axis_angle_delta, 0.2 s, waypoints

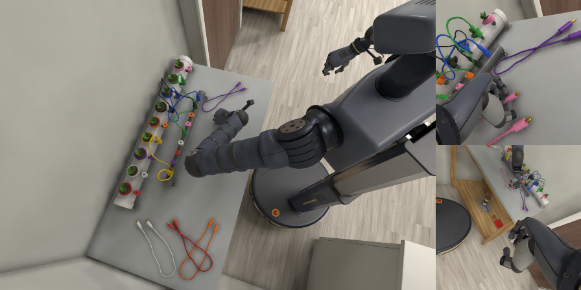R 308 -279 140, 0 0 -100, 34 94 0, 12, tips 18 28 107, 18 66 108, 6 44 74, -10 41 66, -21 39 60. L 437 231 1, 0 0 -100, -95 -30 0, 8, tips 18 -30 106, 18 -63 108, 7 -43 73, -10 -41 64, -22 -39 58. Base. Camera -9 483 1106, 30 -13 -94, -54 -84 -5

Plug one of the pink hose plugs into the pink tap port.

right position: 0.0 -0.1 0.1; rotation: -0.47 -0.79 0.40 0.3; gripper: 1.1; thumb: 0.0 0.0 0.0; index: 0.0 -0.1 0.0; middle: 0.0 0.0 0.0; ring: 0.0 0.0 -0.1; little: 0.0 0.0 0.0
left position: 0.0 0.0 -0.4; rotation: 0.26 0.96 0.11 0.2; gripper: 0.1; thumb: 0.0 -0.4 0.0; index: 0.1 0.7 0.0; middle: 0.0 0.0 0.0; ring: 0.0 0.1 0.3; little: 0.0 0.0 0.1
base: 0.0 0.0 0.0
